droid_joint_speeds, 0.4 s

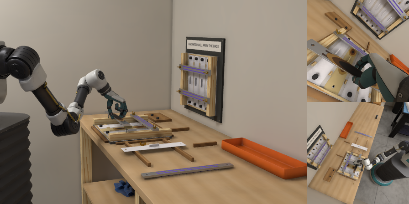R joints 30 15 95 -17 -101 49, 516 -405 86, 0 0 -100, 51 -86 -1, 24, tips 15 27 124, 23 66 125, 7 66 125, -9 41 57, -21 41 52. Torso joints 356. Base. Camera -1344 -899 509, 97 16 -18, 17 -99 1

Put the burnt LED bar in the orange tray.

[0.02, 0.04, 0.00, 0.03, -0.02, -0.02, 0.91, 0.000, 0.000, 0.000, 0.000, 0.000, 0.000, 0.000, 0.000, 0.000, 0.000, 0.000, 0.000, 0.000, 0.000, 0.000, 0.000, 0.000, 0.000, 0.000]
